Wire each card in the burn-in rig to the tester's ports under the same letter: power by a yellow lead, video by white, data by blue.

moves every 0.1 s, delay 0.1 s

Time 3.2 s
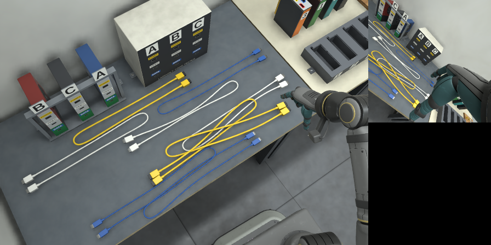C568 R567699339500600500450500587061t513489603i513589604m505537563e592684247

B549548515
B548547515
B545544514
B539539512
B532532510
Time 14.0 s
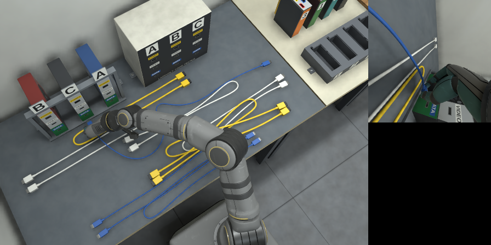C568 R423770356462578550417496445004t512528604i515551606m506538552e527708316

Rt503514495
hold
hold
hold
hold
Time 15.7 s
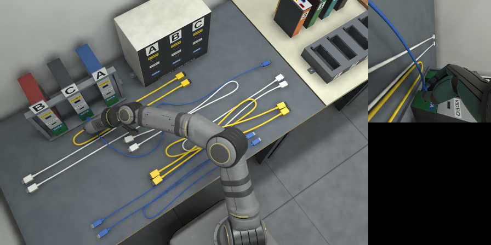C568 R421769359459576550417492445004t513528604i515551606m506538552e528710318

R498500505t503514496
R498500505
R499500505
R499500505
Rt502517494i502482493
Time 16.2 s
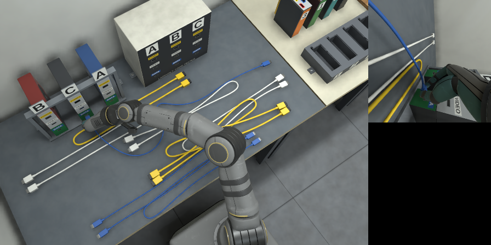C568 R420769360458576550417491445004t515528604i515551606m506538552e527712319

Rt502519493i502479491
Rt502522491i502476489
Rt502525489i502473486
Rt502527487i503471485
Rt502528486i505471484
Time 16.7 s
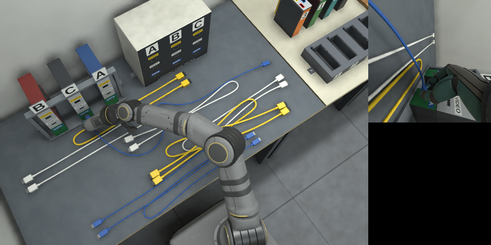C568 R420769361458576550417491444004t515528604i514550606m506538552e527712319

Rt503531484i507468482
R501500504t503532483i507466480
R501500505
R501500508
R501500509
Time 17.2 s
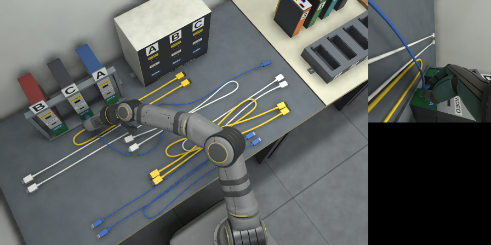C568 R420769361458576550417491444003t515529604i513550606m506538552e527712319

R500501511
R499501511
R498500511
hold
R499501510t500531483i507465479
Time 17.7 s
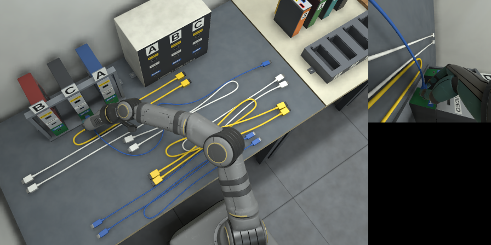C568 R420769361458576550418491444003t517529604i513551606m506538552e526713319

R499503509
R498505509
R498506509
hold
R499501510
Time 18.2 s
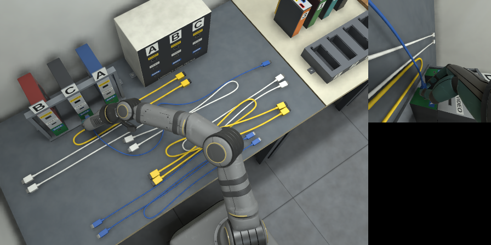C568 R420770361458576550418491444002t518530604i514551606m506538552e526714320

R500499510
R500497511
hold
R500500510
R499503510
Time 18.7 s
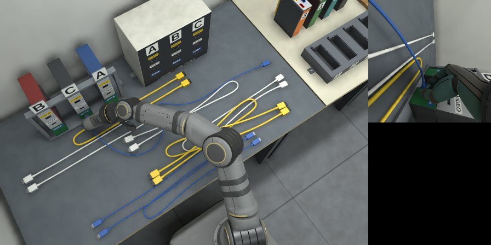C568 R420769362458576550418491444002t518530603i514551606m506538552e526713320

R499505510
R499505510
R500503510
R501500510
R501498510
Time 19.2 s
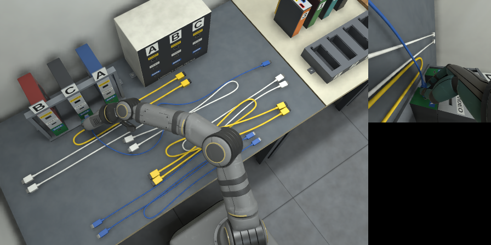C568 R419770362458576550418491444001t518531603i514552606m506538552e525714320

R501498509
R501499507
R501500504
R501500501
R501500501
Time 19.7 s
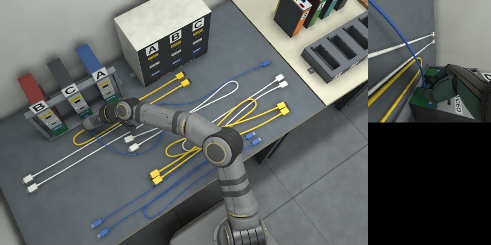C568 R419769362458576550418491444001t518531603i513552606m506538552e526713320

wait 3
R501500503
R502500505
R503500506
R504500507
R504500509
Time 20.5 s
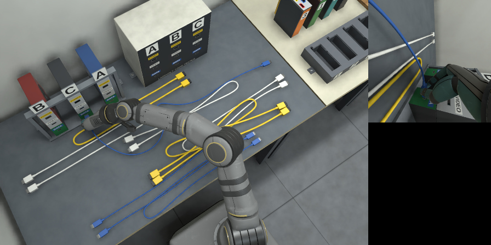C568 R420769362458576550417491444001t517531603i513552606m506538552e526713319

R503501511
R502500512t502529484
R501500512
hold
hold
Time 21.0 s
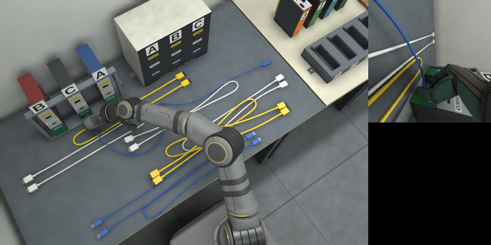C568 R420769362458576550418491444001t517532603i514553607m506538552e526714320

R500502511
R500503511
R500505511
R500505510
R501504510
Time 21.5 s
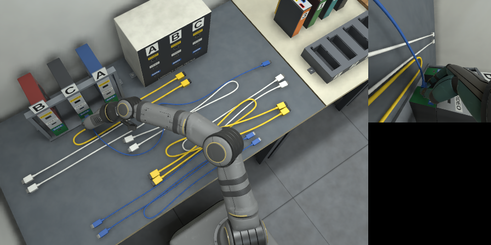C568 R420769362458576549418491443001t518532603i514553607m506538552e526714320

R501501511
R501499511
R501498511
R501499511
R501502511
